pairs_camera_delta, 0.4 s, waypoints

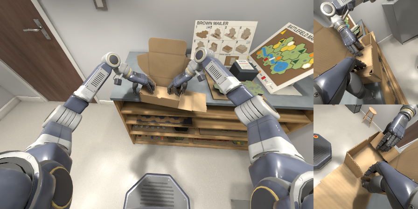R 143 -68 679, 20 61 76, -98 10 18, 23, tips 18 48 122, 20 62 125, 5 110 122, -13 110 120, -29 108 100. L -77 -69 661, 7 61 79, -99 14 -2, 80, tips 15 -2 125, 20 -98 127, 5 -97 125, -12 -101 122, -27 -95 107. Base. Head 3 51. Camera 1366, 0 -62 -78

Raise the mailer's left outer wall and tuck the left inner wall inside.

R: position x=+2 y=+5 z=+7 rotation rx=-0.6 ry=+1.6 rz=-1.3 grip=-15 thumb thumb_x=+2 thumb_y=+16 thumb_z=-8 index index_x=-1 index_y=-12 index_z=-4 middle middle_x=+0 middle_y=+0 middle_z=+1 ring ring_x=+0 ring_y=+1 ring_z=+1 little little_x=+0 little_y=+0 little_z=+0 | L: position x=-3 y=-18 z=+26 rotation rx=-0.2 ry=+7.1 rz=+13.1 grip=+4 thumb thumb_x=+0 thumb_y=+5 thumb_z=+0 index index_x=+1 index_y=-2 index_z=-1 middle middle_x=+0 middle_y=+0 middle_z=+1 ring ring_x=+0 ring_y=+4 ring_z=+0 little little_x=-1 little_y=-3 little_z=-1 | base forward=+0 left=+0 turn_left=+0.0
